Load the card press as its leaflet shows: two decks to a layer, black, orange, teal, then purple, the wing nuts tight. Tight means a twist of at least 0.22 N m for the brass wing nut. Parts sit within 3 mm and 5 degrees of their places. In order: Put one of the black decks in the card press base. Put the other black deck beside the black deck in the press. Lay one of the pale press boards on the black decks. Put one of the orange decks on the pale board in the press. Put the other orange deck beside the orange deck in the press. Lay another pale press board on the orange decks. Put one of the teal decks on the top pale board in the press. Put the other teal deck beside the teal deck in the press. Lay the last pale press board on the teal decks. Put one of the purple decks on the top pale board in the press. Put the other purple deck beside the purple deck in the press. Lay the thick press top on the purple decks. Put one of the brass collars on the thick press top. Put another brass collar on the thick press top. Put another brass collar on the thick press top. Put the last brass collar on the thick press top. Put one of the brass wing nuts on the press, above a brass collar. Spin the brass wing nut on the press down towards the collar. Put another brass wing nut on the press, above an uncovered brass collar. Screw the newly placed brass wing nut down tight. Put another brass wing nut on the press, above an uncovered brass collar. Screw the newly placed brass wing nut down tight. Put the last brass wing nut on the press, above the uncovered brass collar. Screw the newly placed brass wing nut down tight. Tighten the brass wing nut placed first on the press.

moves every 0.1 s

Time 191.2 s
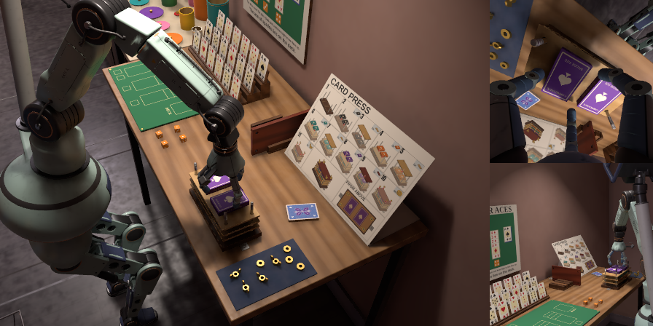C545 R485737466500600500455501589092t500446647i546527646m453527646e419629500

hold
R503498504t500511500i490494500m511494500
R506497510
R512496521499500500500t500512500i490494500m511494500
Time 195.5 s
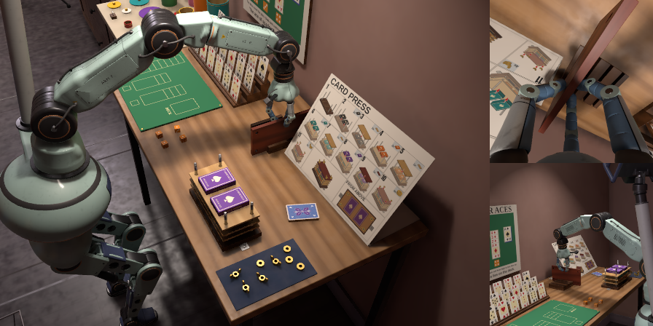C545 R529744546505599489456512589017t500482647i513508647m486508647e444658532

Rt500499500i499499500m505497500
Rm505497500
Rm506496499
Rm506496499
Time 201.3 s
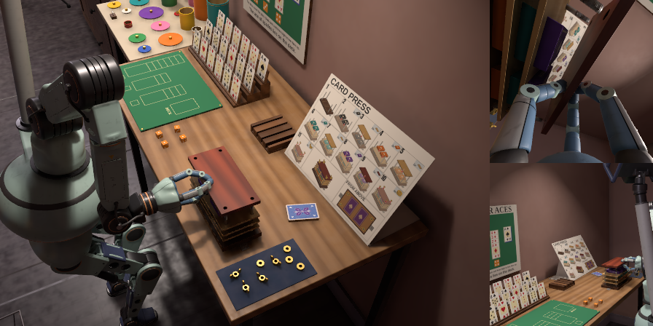C545 R472731468589501545503400496005t500484646i507505644m497506645e419646460

R499510501
R500507500
R500504500
R500502500
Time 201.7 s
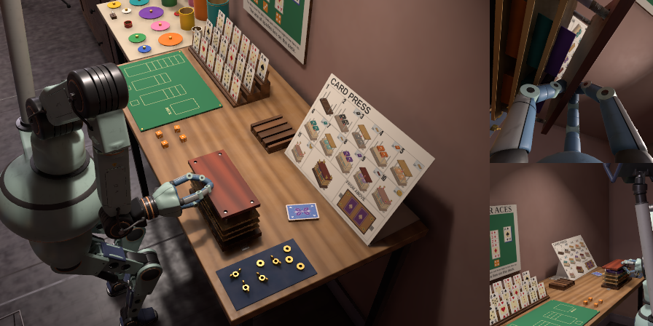C545 R472735468589501545503400495005t500484646i507505644m497506645e420649458

hold
hold
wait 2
R500500500500500501500
R500500500499500504500
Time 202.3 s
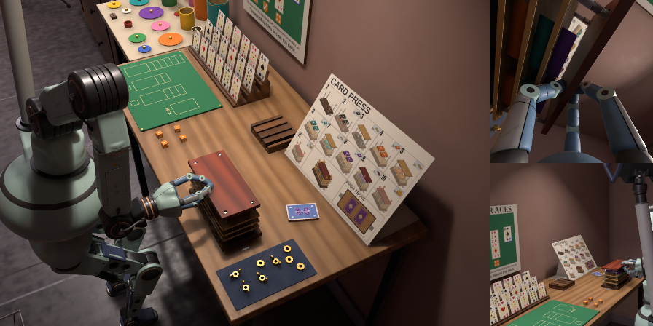C545 R472735468589501545504400495005t500484646i507505644m497506645e420649458

R500501500497500507500
R500501500495500509500
R500502500495500510500
R501502500495500511500
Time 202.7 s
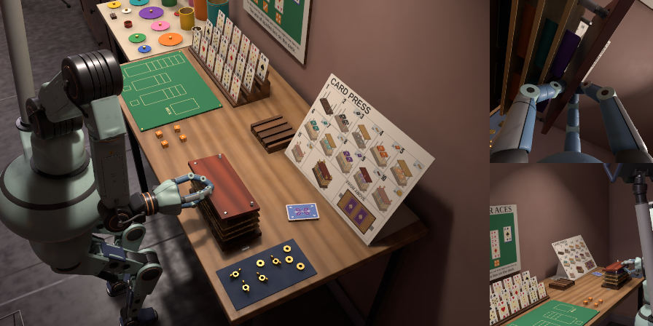C545 R472736468588515545516401501005t500484646i507505644m497506645e417643463

R501502500495500511500
R501503500494500511500
R501503500494501511500
R501503500495501512500
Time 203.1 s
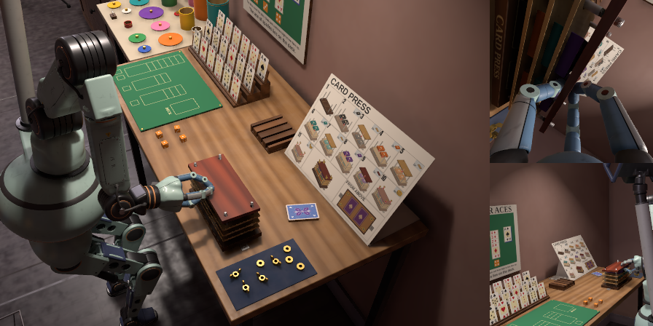C545 R473738468585532543531405509006t500482647i507505644m498506645e414636470

R502502500496500510500m529479469
R502502500496500507500
Rt500532479m529479470
Rt500533479
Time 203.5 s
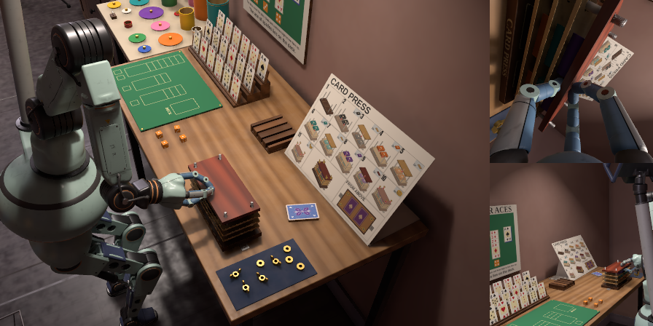C545 R473738468582540541539409512007t500480648i507505644m498505644e412633475

hold
hold
Rt500518491i483490488m516488487
R501503500t500499500i499500500m501500500
Rt500498500i502501500m498501500
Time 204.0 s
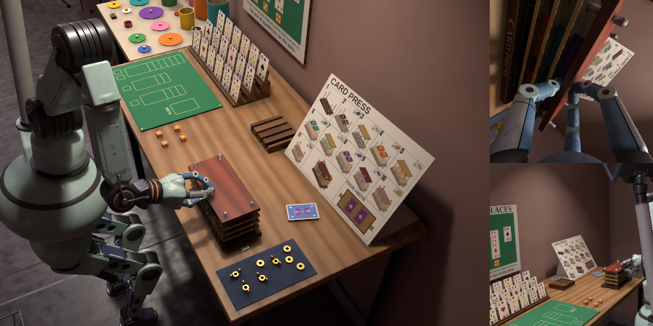C545 R473738468582541541539409512010t500479648i508506645m497507645e413633475

Rt500497500i503501500m497501500
Rm498500499
Rt500499500i501500500
Rt500502500
Rm499499500
R499500500
